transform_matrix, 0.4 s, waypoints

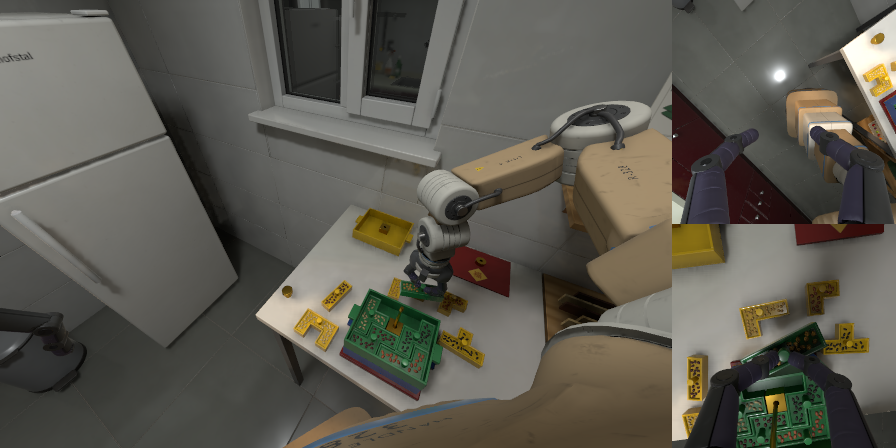R 292 -381 952, 7 -18 -98, -91 -41 1, 8, tips 0 -13 145, 0 12 146. L 341 264 1166, 0 0 -100, 0 -100 0, 59, tips 0 38 146, 0 -38 146. Base. Head -26 43. Camera 91 -37 1480, 66 -32 -68, -44 -90 0
right matrix: 0.401 -0.913 0.070 0.292 -0.895 -0.407 -0.185 -0.381 0.197 0.011 -0.980 0.952; gripper: 0.008; thumb: 0.000 -0.013 0.145; index: 0.000 0.012 0.146
left matrix: 1.000 0.000 -0.002 0.341 0.000 -1.000 0.002 0.264 -0.002 -0.002 -1.000 1.166; gripper: 0.059; thumb: 0.000 0.038 0.146; index: 0.000 -0.038 0.146
base: 0.000 0.000 0.000
head: -0.450 0.750

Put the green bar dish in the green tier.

right matrix: 0.165 -0.985 0.043 0.282 -0.962 -0.170 -0.213 -0.331 0.218 -0.006 -0.976 0.956; gripper: 0.000; thumb: 0.000 0.000 0.139; index: 0.000 -0.009 0.136
left gripper: 0.060; thumb: 0.000 0.039 0.146; index: 0.000 -0.038 0.147
